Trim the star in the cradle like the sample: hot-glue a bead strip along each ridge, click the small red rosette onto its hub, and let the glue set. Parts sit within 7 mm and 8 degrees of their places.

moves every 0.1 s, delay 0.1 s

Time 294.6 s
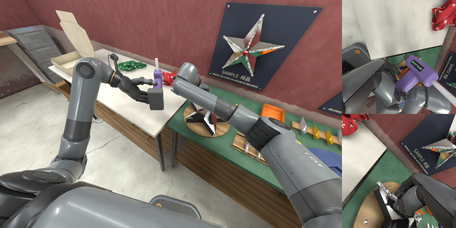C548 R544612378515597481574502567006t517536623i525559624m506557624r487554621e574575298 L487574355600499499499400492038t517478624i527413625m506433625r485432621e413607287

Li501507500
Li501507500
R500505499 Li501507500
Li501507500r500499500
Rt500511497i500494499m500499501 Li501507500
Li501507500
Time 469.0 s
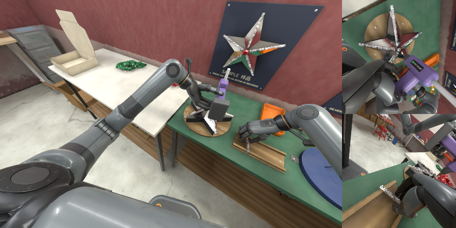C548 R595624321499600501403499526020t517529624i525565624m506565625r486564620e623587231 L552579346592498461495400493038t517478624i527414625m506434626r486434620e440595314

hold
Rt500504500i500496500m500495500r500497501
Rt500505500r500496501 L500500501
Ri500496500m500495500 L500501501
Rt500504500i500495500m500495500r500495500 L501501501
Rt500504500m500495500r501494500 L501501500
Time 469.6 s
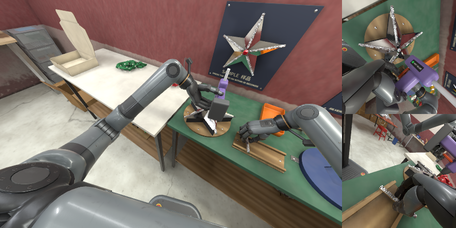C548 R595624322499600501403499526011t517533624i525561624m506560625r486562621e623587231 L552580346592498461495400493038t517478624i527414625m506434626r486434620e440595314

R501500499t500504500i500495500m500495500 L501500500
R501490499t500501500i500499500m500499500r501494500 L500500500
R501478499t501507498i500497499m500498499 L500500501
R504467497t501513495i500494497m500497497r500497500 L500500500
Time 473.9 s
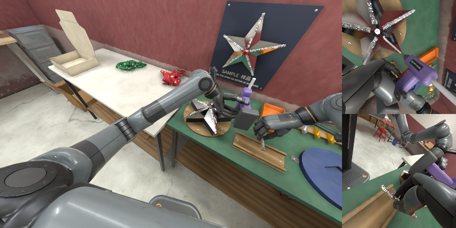C548 R602609317499600500403499526005t517536624i524558625m506557625r487554621e626581228 L578584339592498462495400493035t517477624i527416625m506433626r486434621e457595315

R499498500 L476466504t500481495i501507499m500515494
R499488501 L462477508t500482496i501508500
R498478502500502500500 L452491510t501483496i501508500m500514495
R494475508499508501500 L448498511500501500500i501508500r500501500
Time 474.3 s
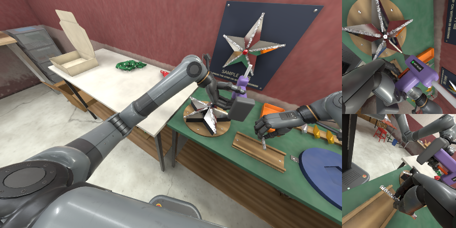C548 R602606317499600500404499526005t516536624i524558625m506557625r487555621e626581229 L566574342593498462495400493037t516478624i527414625m506433626r486434621e452592318

R490479513499514502500 L448499510t501483496i501508500
R489488516499516502500 L448500510i501508500
R489496516499517503500 L448501510i501508500
R489499517499518503500 L448500510t501484497i501508500
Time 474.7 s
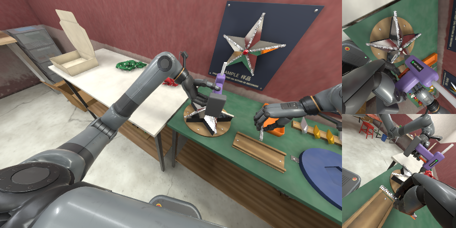C548 R598599323497600499411498545005t516536624i524558625m506557625r487555621e627579231 L544573346592498462495400493038t516478624i527414625m506433626r486434621e437594314

R488500517499518503500 L448500510i501508500m500513495
R488500517499518503500 L449500510i501508500
R489500516499518503500 L453501510i501508500r500500499
R489500516499517502500 L463500508i501508500
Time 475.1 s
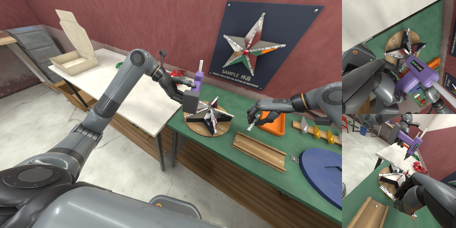C548 R593599330492600498426495567005t516536624i524558625m506557625r487555621e626580233 L522573350592498461495400493038t516478624i527414625m506434626r486434621e424595309

R489500517499517502500 L474500505i501508500
R489499517499518503500 L487500502i501508500
R489500516499518503500 Li501508500
R489500516499518503500 Li501508500
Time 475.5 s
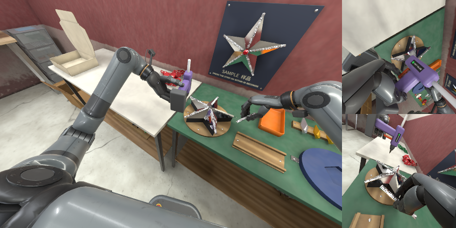C548 R587599339487599499449494586005t516536624i524558625m506557625r487555621e626581236 L513573352592498461495400493038t516478624i527414625m506434626r486434620e418594306

R489500516500518503500t502513496i499492497r500499500 L500499500i501508500
R488500516500517502500 Li501508500
R488500517499517502500 Lt502484496i501508500
R489500517499518503500 Li501508500
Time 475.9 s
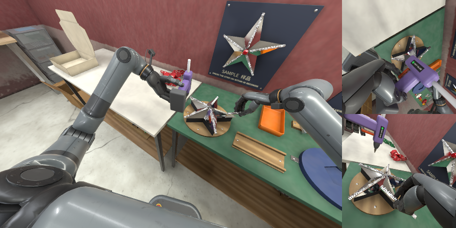C548 R583599345484599502470494595005t517536624i524558625m506557625r487555621e625582239 L513573352592498461495400493038t516478624i527414625m506434626r486434620e418594306

R489500516499518503500 Li501508500
R489500516499518503500 Li501508500
R489501516499518502500 Li501508500
R490507515499516502500 Lt501484497i501508500
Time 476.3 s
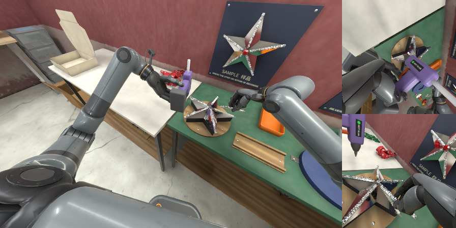C548 R578599353480598505496495600005t517536624i524558625m506557625r487555621e622584246 L513573352592498461495400493038t517478624i527414625m506434626r486434620e418594306

R491515513499514502500 Li501508500
R496520507499509502500 Li501508500
R500520502500504501500 Li501508500
R501513499 Li501508500
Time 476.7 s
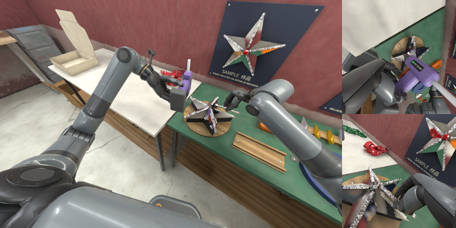C548 R576606357478597506514497599005t517536624i524558625m506557625r487555621e619588251 L513573352592498461495400493038t517478624i527414625m506434626r486434620e418594306

Li501508500
Li501508500
Li501508500
R500500500 Li501508500
R499504500500502500500 Li501508500
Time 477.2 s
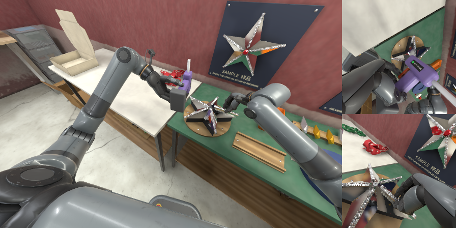C548 R576608357478597507514496599005t517536624i524558625m506557625r487555621e618590250 L513573352592498461495400493038t517478624i527414625m506434626r486434620e418594306

R498508500500503500500 Li501508500
R498509500 Li501508500
R498508500 Li501508500
R498506500 Li501508500
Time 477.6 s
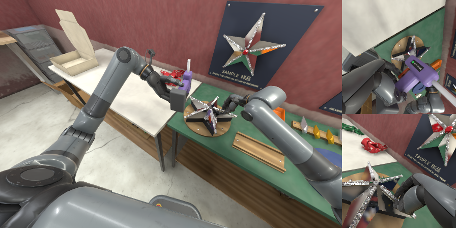C548 R575611357478597507517496599005t517536624i524558625m506557625r487555621e617592250 L513573352592498461495400493038t517478624i527414625m506434626r486434620e418594306

R499504500 Li501508500
R499505499 Li501508500
L500500500i501508500
Li501508500
Li501508500
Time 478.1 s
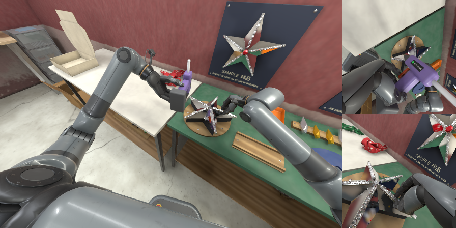C548 R575612358479597508517495598005t517536624i524558625m506557624r487555621e617592250 L513573352592498461495400493038t517478624i527414625m506434626r486434620e418594306

Li501508500
Li501508500
Li501508500
Li501508500
R500500500500500500500 Li501508500
Li501508500
Li501508500
Li501508500
R500500500 Li501508500
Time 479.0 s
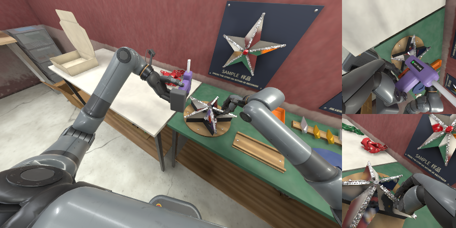C548 R575611358479597508517495598005t517536624i524558625m506557625r487555621e617592250 L513573352592498461495400493038t517478624i527414625m506434626r486434620e418594306

Li501508500
Li501508500
Li501508500
Rt502512496 Li501508500
Rt501506498i500496498m500499499 Li501508500
Rt500499500i500501500m500501500r500501500 Li501508500
Li501508500
Rt500499500i500502500m500502500r500502500 Li501508500
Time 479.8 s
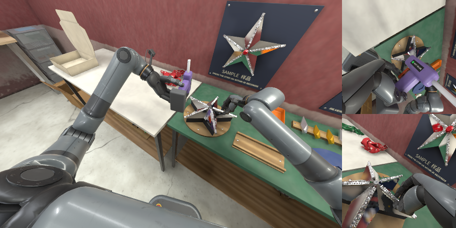C548 R575611358479597508517495598008t517534624i525559625m506558625r487555621e617592250 L513573352592498461495400493038t517478624i527414625m506434626r486434620e418594306

Rt500498500i500502500m500503500r500503500 Li501508500
Rt500497500i500504500m500504500r500504500 Li501508500
Rt500494500i500505500m500506500r499509500 Li501508500
Rt500496500m500505500 Lt500484497i501508500
Li501508500
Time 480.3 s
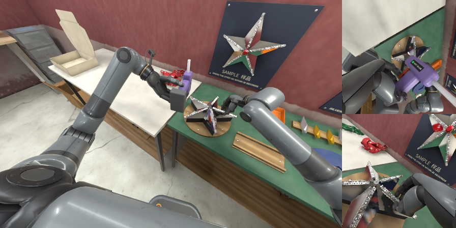C548 R575612358479597508517495598015t517531624i525563625m506562625r486560621e617592249 L513573352592498461495400493038t517478624i527414625m506434626r486434620e418594306

Li501508500
Li501508500
R500499499 Lt501484497i501508500
R501496498499500500500 Li501508500
R502491498 Li501508500
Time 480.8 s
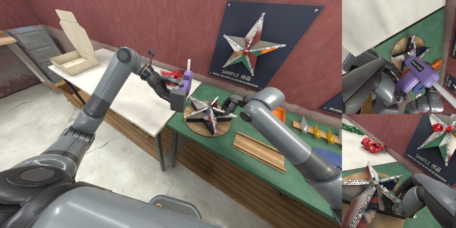C548 R575611358479597508517495598020t517528624i525565625m506565625r486566621e617592249 L513573352592498461495400493038t516478624i527414625m506434626r486434620e418594306

R502488497 Li501508500
R501489495 Li501508500
R500492492 Li501508500
R499497489 Li501508500
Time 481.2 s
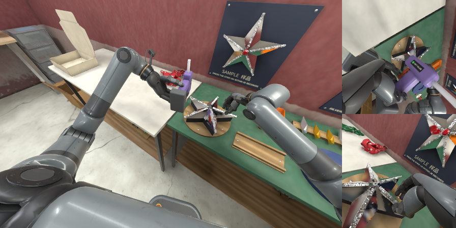C548 R575608356479597507517496599020t517528624i525565625m506565625r486566621e618590249 L513573352592498461495400493038t516478624i527414625m506434626r486434620e418594306

R498500490 Li501508500
R499501495 Li501508500
Li501508500
Lt502483497i501508500
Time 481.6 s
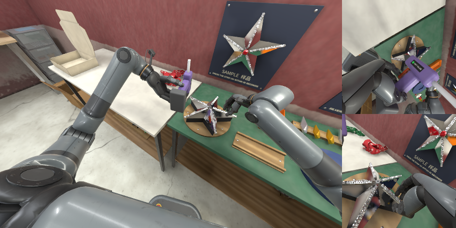C548 R575607353479597508517496599020t517528624i525565625m506565625r486566621e619590247 L513573352592498461495400493038t516478624i527414625m506434626r486434620e418594306

Li501508500
R500501499 Li501508500
R499504499 Li501508500
R498505500 Lt501484496i501508500
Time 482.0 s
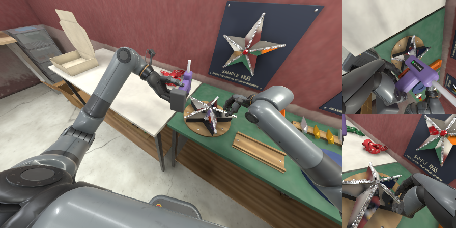C548 R575608353479597507517496599020t517528624i525565625m506565625r486566621e619591247 L513573352592498461495400493038t517478624i527414625m506434626r486434620e418594306

R499504500 Li501508500
R499504500 Li501508500
Li501508500
Li501508500
Ri500501501 Li501508500
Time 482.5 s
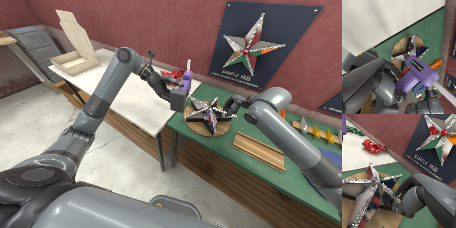C548 R575608353478597508517495598019t517528624i525564625m506565624r486566621e618591247 L513573352592498461495400493038t517478624i527414625m506434626r486434620e418594306

Li501508500
Li501508500
Ri500502501 Li501508500
R499503499i500503501m500501500 Li501508500
R499501499 Li501508500
R501493499i500503500 Li501508500
R503481499i500503500 Li501508500
R504473499i500501500 Li501508500
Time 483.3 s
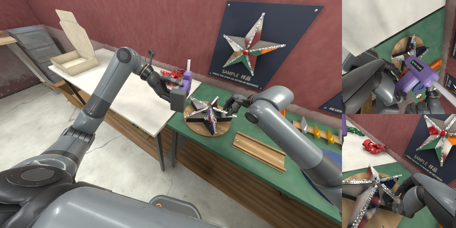C548 R575606353478597507517496599021t517528624i525566625m506566625r486566621e619590247 L513573352592498461495400493038t517478624i527414625m506434626r486434620e418594306

R504473498i500499500 Li501508500
R503481498 Li501508500
R501492499 Li501508500
Li501508500
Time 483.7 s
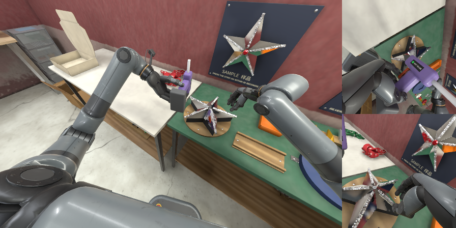C548 R577597352479597507517496599021t517528624i525566625m506566625r486566621e620587249 L513573352592498461495400493038t517478624i527414625m506434626r486434620e418594306

Li501508500
Li501508500
Rt500498500i500502500m500499499 Li501508500
Rt500489502i501513502m500491494r500495497 Li501508500
Rt500475502i503527502m500482477r501481483 Li501508500
Rt500465499i503534499m500478463r502473462 Li501508500
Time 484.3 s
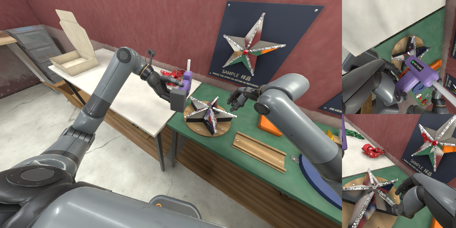C548 R577597352479597507517496599032t517518626i526578627m506556617r486559617e620586249 L513573352592498461495400493038t517478624i527414625m506434626r486434620e418594306

Rt500469496i502527496m500487460r501481457 Li501508500
Rm500498475r500493464 Li501508500
Rm500500487r500499483 Li501508500
Ri500502500m500500495 Li501508500
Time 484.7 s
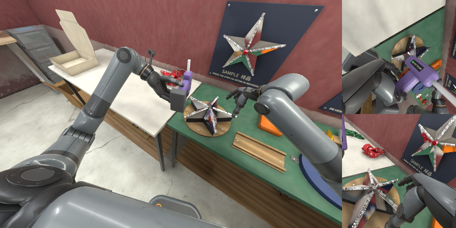C548 R577597352479597507517496599068t517489622i529604624m506544578r487540572e620586249 L513573352592498461495400493038t517478624i527414625m506434626r486434620e418594306

Rr500501496 Li501508500
Lt500484497i501508500
R502499497500499500500t500510502i499491502 Li501508500
R508499491501495500500t500516501i499489501 Li501508500
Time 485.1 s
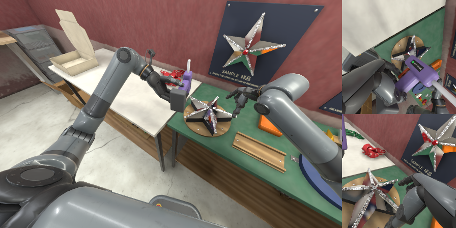C548 R577597352478597507517496599070t517488622i529605624m506543575r487540567e620586249 L513573352592498461495400493038t517478624i527414625m506434626r486434620e418594306

R516499484501490499500t500517497i499489501 Li501508500
R524500476501486499500t500513493i499489496 Li501508500
R529500470502484499500t500512486i499489491 Li501508500
R530500468502482498500t500511487i499488486 Lt501484497i501508500
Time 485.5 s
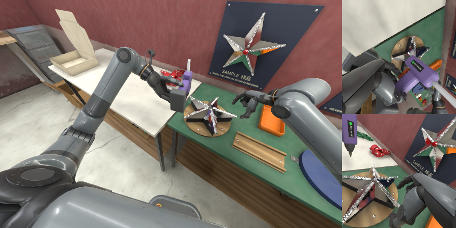C548 R584597344479598505501495600043t517507619i527589624m506543575r487541567e623585240 L513573352592498461495400493038t516478624i527414625m506434626r486434620e418594306

R531500468502481498500t500511491i499489487 Li501508500
R531500468502481499500t500504496i499490492 Li501508500
R531500468501481499500t501504499i500496497 Li501508500
R531500468501481498500t501503500i500497499 Li501508500
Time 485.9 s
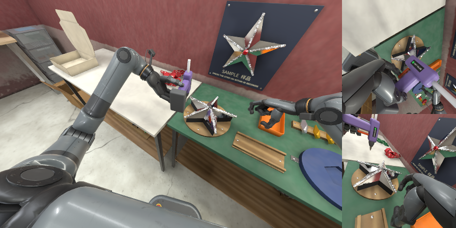C548 R597597331480598503473491596024t517518608i526575609m506543575r487541567e625582223 L513573352592498461495400493038t516478624i527414625m506434626r486434620e418594306

R531500468501482498500t500501500 Li501508500
R530501468501482498500t500499500i500499500 Li501508500
R530501468501481498500 Li501508500
R531501468501481498500t500503499i500496499m500500499r500500499 Li501508500
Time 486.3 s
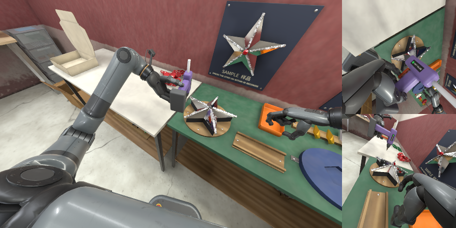C548 R612597315483599501445490583023t517519608i526573609m506543575r487541567e624583214 L513573352592498461495400493038t516478624i527414625m506434626r486434620e418594306

R531500468501481499500t500502500i500499500m500501500r500499500 Lt502484497i501508500
R530501467500481499500t500503500i500497500m500500499 Li501508500
R530501468500481498500t500500501i500501501m500500501r500500501 Li501508500
R531501468501481498500e503492498 Li501508499
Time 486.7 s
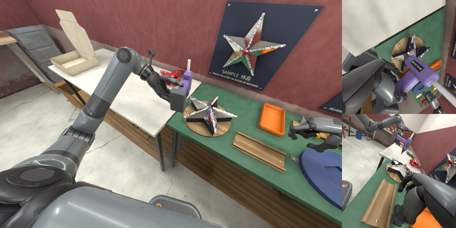C548 R623597303485599499427490567020t517521607i526571609m506544574r487540566e623583212 L513573352592498461495400493038t517478624i527414625m506434626r486434620e418594306

R531501467501481498500i500501500e507477492 Li501508499
R531501467500481498500e509465488 Li501507500
R531500467501481498500e509459490 Li501507500
R530500467501481498500e506460491 Li501507500
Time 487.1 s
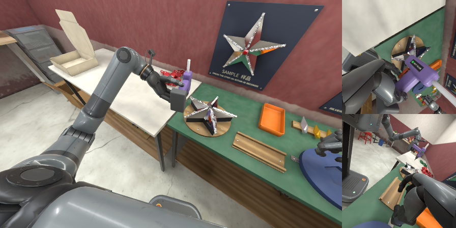C548 R637597289489599497411491544020t517521608i526572609m506544575r487540567e625574208 L513573352592498461495400493038t517478624i527414625m506434626r486434620e418594306

R530500468501482498500e505461496 Li501508500
R530501468501482498500e503463498 Lt501484496i501508500
R531500468502481498500e502462502 Li501508500e500499500
R530500468501481498500e501462506 Li501508500
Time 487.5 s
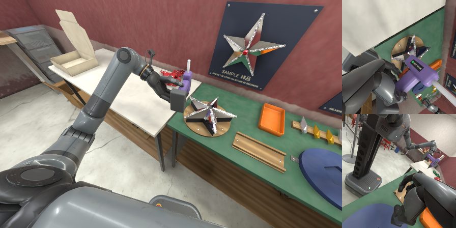C548 R651598274492600497401493514020t517521608i526572609m506544575r487540567e628554206 L513574352592498461495400493038t517478624i527414625m506434626r486434620e418595306

R530500468501481498500e499465508 Li501508500
R530500468502481498500e499470510 Li501508500
R530500467502481498500e498475510 Li501508500
R530501467501481497500e499481511 Li501508500
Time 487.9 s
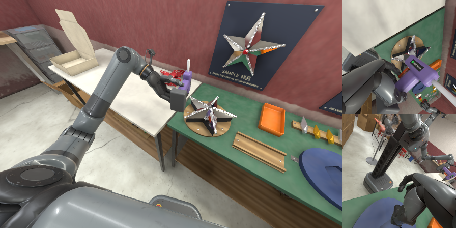C548 R664597260495600498401495486020t517521608i526572609m506544575r487540567e627541210 L513573352592498461495400493038t517478624i527414625m506434626r486434620e418594306

R530502468501482497500e499485511 Lt500484497i501508500
R530506468501481498500e500490512 Li501508500
R529514469501482498500e501501507 Li501508500
R525528474501485498500e503518500 Li501508500
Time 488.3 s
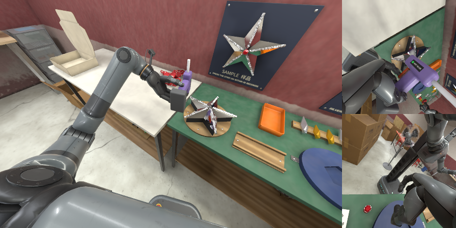C548 R677600247498600500408498460020t517521608i526572609m506544575r487540567e628537214 L513573352592498461495400493038t517478624i527414625m506434626r486434620e418594306

R518542481501489498500e506533496 Li501508500
R510551490500493499500e505539498 Lt501484497i501508500
R504549497500497499500 Li501508500
R500539501 Li501508500
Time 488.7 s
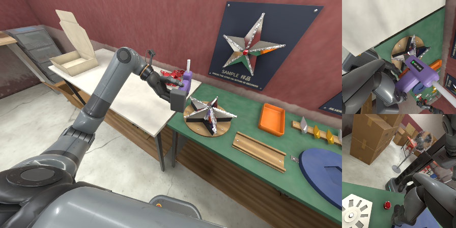C548 R682619241499600500413499451020t517521608i526572609m506544575r487540567e629552213 L513573352592498461495400493038t517478624i527414625m506434626r486434620e418594306

R499526502 Li501508500
R499513501 Li501508500
Li501508500
Li501508500
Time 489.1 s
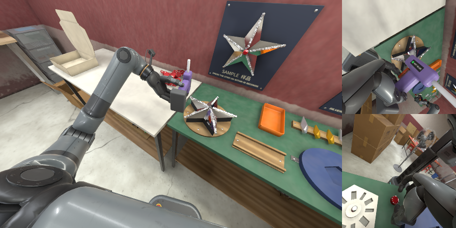C548 R683625241500600500413500451020t517521608i526572609m506544575r487540567e630556214 L513573352592498461495400493038t517478624i527414625m506434626r486434620e418594306

Li501508500
R499500500 Li501508500
R499503500 Li501508500
R499505500 Li501508500
R499506499 Li501508500
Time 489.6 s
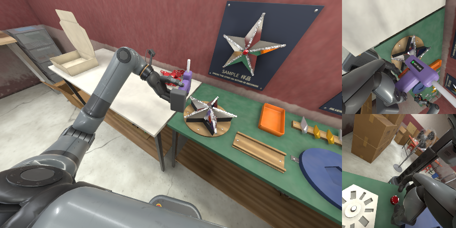C548 R682626241500600500413500450020t517521608i526572609m506544575r487540567e630556214 L513573352592498461495400493038t517478624i527414625m506434626r486434620e418594306

R500505499 Li501508500
R500505500 Li501508500
R500506500 Li501508500
R500506500 Li501508500
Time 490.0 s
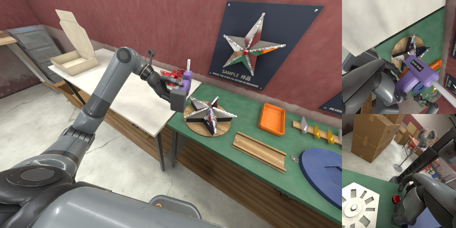C548 R682629241500600500413500451020t517521608i526572609m506544575r487540567e630558214 L513573352592498461495400493038t517478624i527414625m506434626r486434620e418594306

R500506500499500500500 Li501508500
R500505500 Li501508500
R500505499 Li501508500
R500506499 Li501508500
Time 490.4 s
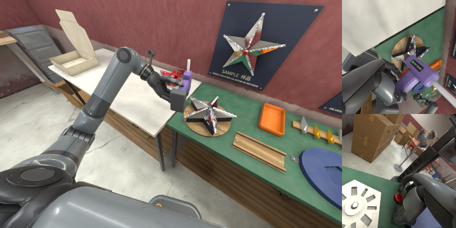C548 R682631241500600500413500450020t517521608i526572609m506544575r487540567e630560215 L513573352592498461495400493038t517478624i527414625m506434626r486434620e418594306

R500499500 Li501508500
R499499499 Li501508500
R500500499 Li501508500
Lt502484496i501508500
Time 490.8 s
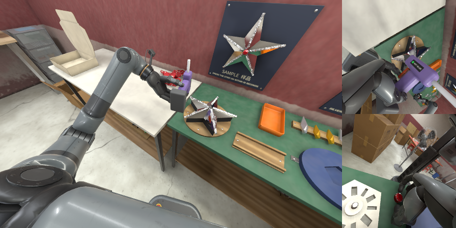C548 R682631241500600499413500450020t517521608i526572609m506544575r487540567e629560215 L513573352592498461495400493038t517478624i527414625m506434626r486434620e418594306

hold
hold
Rt500503500i500498500
Rt500505500i500495500 Lt501484497i501508500
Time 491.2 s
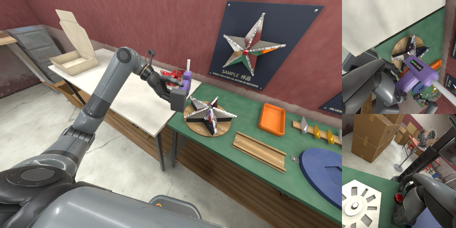C548 R682631241500600499413500451020t517521608i526572609m506544575r487540567e630560215 L513573352592498461495400493038t517478624i527414625m506434626r486434620e418594306

Li501508500
Ri500495500 Li501508500
Rt500502500i500495500 Li501508500
Ri500495500 Li501508500
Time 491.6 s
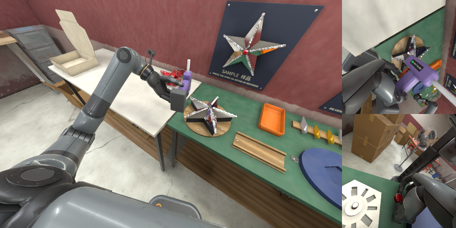C548 R682631241500600500413500451013t517526608i526566609m506544575r487540567e630560215 L513573352592498461495400493038t517478624i527414625m506434626r486434620e418594306

Rt500502500i500495500 Li501508500
Rt500499499i500499499 Li501508500
Rt500502499i500498499m500500498r500500498 Li501508500
R500501499t501504498i500496498m500500497r500500497 Li501508500
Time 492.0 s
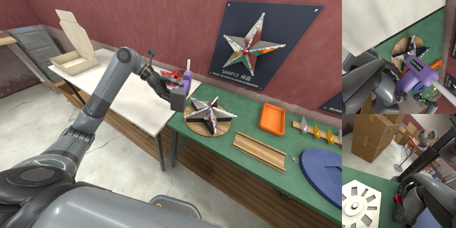C548 R682631241500600500413500451011t517526608i525563609m506544575r487540567e630560215 L513573352592498461495400493038t517478624i527414625m506434626r486434620e418594306

Rt501505498i500496498 Li501508500
R499502500t501506498i500494498m500500497r500500497 Lt500484497i501508500
R499502500m500500497r500500497 Li501508500
Rm500500497 Li501508500
